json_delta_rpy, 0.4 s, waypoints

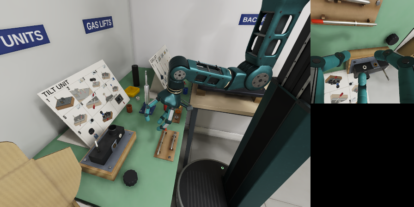R 401 76 126, 43 34 -83, 35 79 50, 54, tips 0 -35 152, 31 18 153, -31 18 152. Base. Camera 328 516 529, 14 -81 -57, -99 -16 -1

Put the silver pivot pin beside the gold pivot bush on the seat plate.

{"arm": {"position": {"x": 3.2, "y": 0.1, "z": -2.0}, "rotation": {"roll": 0.0, "pitch": 0.2, "yaw": 0.0}, "thumb": {"thumb_x": 0.0, "thumb_y": -0.1, "thumb_z": 0.0}, "index": {"index_x": 0.6, "index_y": -0.4, "index_z": 0.1}, "middle": {"middle_x": 0.2, "middle_y": -0.2, "middle_z": -0.6}}, "base": {"forward": -28.1, "left": 0.0, "turn_left": 0.0}}
